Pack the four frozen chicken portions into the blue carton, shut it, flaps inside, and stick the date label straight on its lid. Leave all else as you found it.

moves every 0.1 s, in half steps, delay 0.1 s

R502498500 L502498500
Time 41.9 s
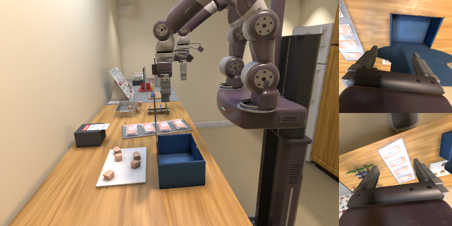C518 R517539523501600500498500400094e576448527 L495546443500600500497500400094e553452435

R502494500 L502494500
R502484500e500484500 L502484500e500484500
R502470500e498468500 L502468500e498468500
R502456500e500458500 L502456500e500458500
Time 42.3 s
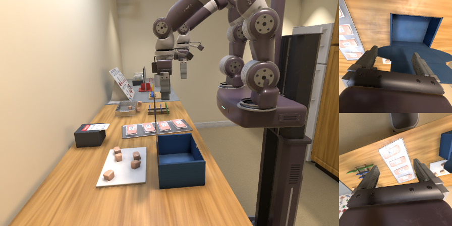C518 R517537523501600500498500400094e577447527 L495543443500600500497500400094e554450435

R500446498e504458500 L502448500e504456498
R500448498e504458500 L502448500e504458498
R502458500e500460500 L502456500e502460500
R502462500e500460500 L500462500e498460500
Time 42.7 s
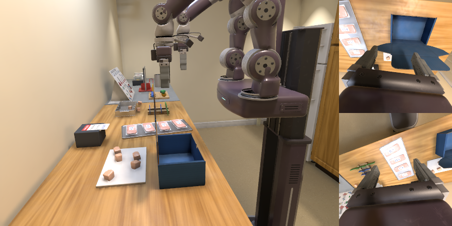C518 R517526523501600500498500400094e577438527 L495532443500600500497500400094e554441435

R502460500e500460500 L500460500e498460500
R502458500e500460500 L502458498e500460500
R502460500e500460500 L502460498e500460500
R502460500e498460500 L502460500e500460500
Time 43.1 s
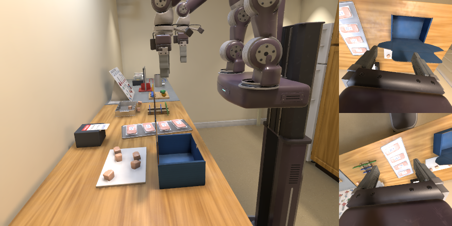C518 R517517523501600500498500400094e577429527 L495523443501600500497500400094e554432435

R502466500e496460500 L502466500e496462500
R500480500e492468499 L502480500e494470501
hold
hold
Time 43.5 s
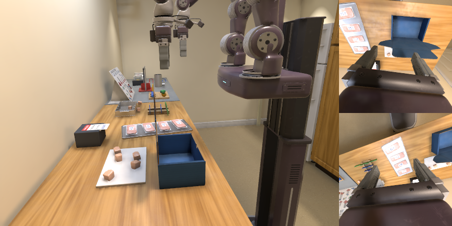C518 R516512523501600500498500400094e576420527 L495518443501600500497500400094e553424435

hold
hold
hold
R502512502500486500478 L510498483
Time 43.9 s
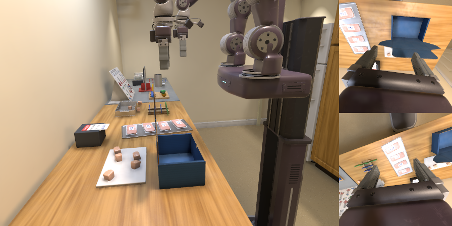C518 R516512523501600500498500400094e576420527 L495518443500600500497500400094e553424435

R500530504500470500500 L517498466
R497544506500458500500 L523498448
R495554508500450502500 L528498436
R493558507500446502500 L533498431
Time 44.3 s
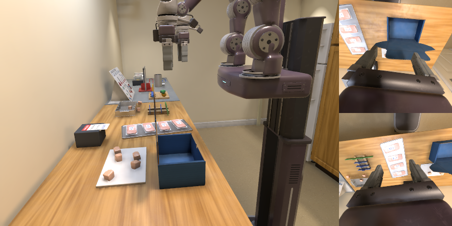C518 R516520524501600500522500403072e572421527 L499518434500600501497501400094e556423433

R495558510502446500500 L535498427
R495558510502446500500 L535498425
R495558510500446502500 L535498425
R495558510500446502500 L535498425
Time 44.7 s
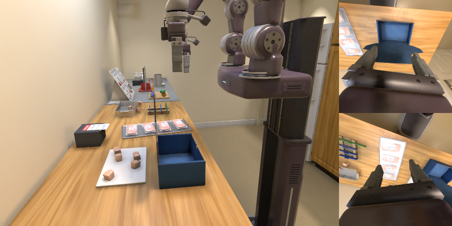C518 R514533526501600500560499420072e561423527 L506518418500600501497501400094e562422430

R495558510500446502500 L533498425
R493556509500446502500 L535500427
R493556509502446502500 L535500427
R493558509502444502500 L535498425
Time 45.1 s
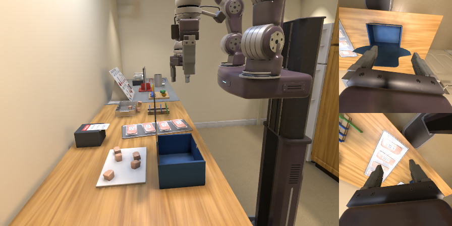C518 R513546528501600500587499451072e549428528 L513518402500600501497501400094e565422428

R495558510500444500500 L535498425
R495558510500446500500 L535498425
R493558509500446502500 L535498425
R493556509500448502500e447542507 L533500431
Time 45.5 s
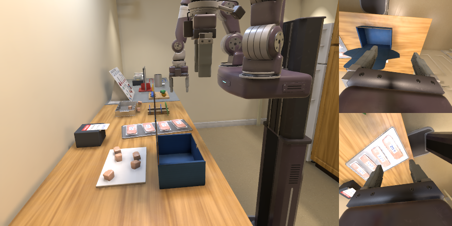C518 R511559530501600500600499491072e537436529 L521518386500600501497501400094e564422424

R497554508502450502500e451540507 L530498439
R497542508502460502500 L525498452
R497530506500472502500 L517498466
R500514504500486502500 L510498483
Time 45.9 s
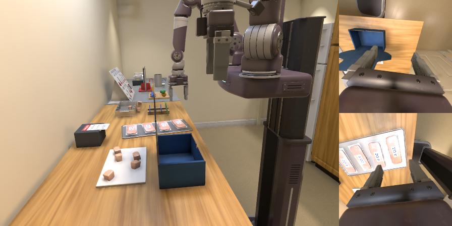C518 R510570531501600500597499525072e527444531 L526518373500600501497501400094e563423418

hold
L504498500498500500500
R502498500500500500500
R502504500
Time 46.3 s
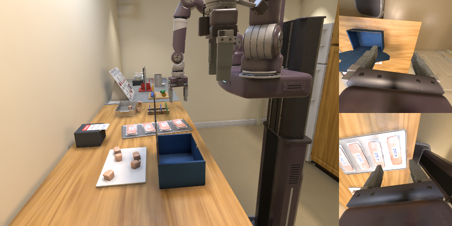C518 R510571531500600500596500529072e526446531 L527518372500600500497500400094e563423417

R502524502
R500546502
R500566502
R500574502e480572502 Le500500498
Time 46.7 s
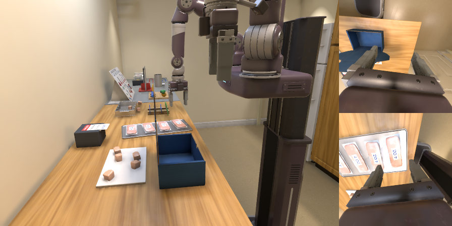C518 R510579531501600500596499529072e522451531 L527518372500600500497500400094e563423417

R502564502e500566500 Le500498500
R504546500e504548500 Le500498500
R504522500e500522500
Re500504500
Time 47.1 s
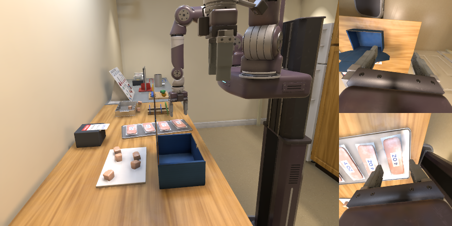C518 R510592532501600500596499529072e519465531 L527518372500600500497500400094e563423417

hold
hold
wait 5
R502518502e508520501 Le500500498
R502538502e506540501 Le500498500
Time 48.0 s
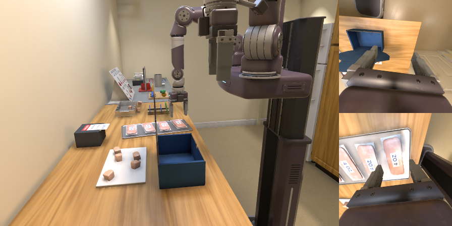C518 R509592532500600500596500529072e519465531 L527518372500600500497500400094e563423417

R502540502e500540502 Le500498500
R502534500e498534500 Le500498500
R502530500e500532500 Le498500500
R502526500e498526500
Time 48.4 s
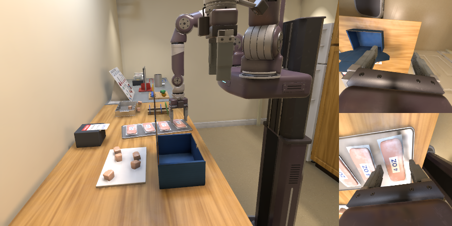C518 R510601532501600500596499529072e519474532 L527518372500600500497500400094e563422417

R504514500e500516502
R502504502
hold
hold
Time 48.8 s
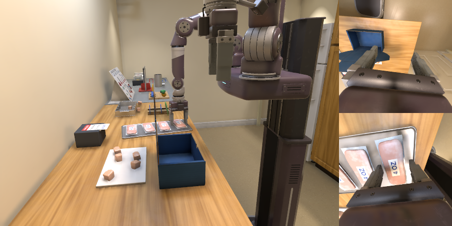C518 R510604532500600500596500529072e519478532 L527518372500600500497500400094e563423417

R502498500500500500482
hold
hold
hold
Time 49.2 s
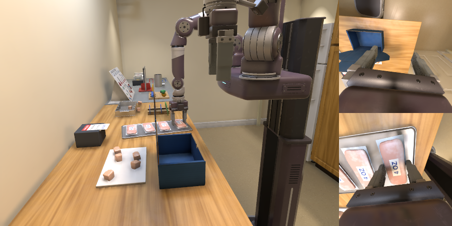C518 R510604532500600500596500529057e519478532 L527518372500600500497500400094e563423417

R500494500
R500468498
R503440490
R506430462500504500500
R509438431500508500500
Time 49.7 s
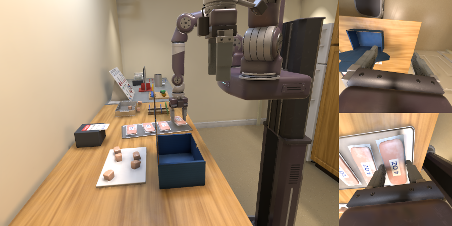C518 R509597531500600500596500529058e521471531 L526518372500600500497500400094e563423417

R510452402498510500500
R511466385498512500500
R512472377498512498500
R512472377498512498500
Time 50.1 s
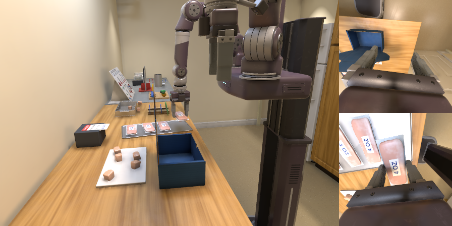C518 R511587512499600501598501521058e527461515 L527518372500600500497500400094e563423417

R514472377498512500500 L502498502
R512472377496512500500
R506476378496510498500
R498480377498508498500
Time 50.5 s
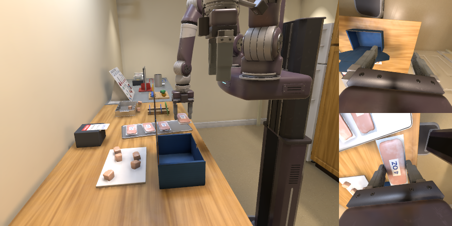C518 R513581485499600501599501512058e534458498 L527518372500600500497500400094e563423417

R488486376
R478492377
R474496379496500500500
R476500379
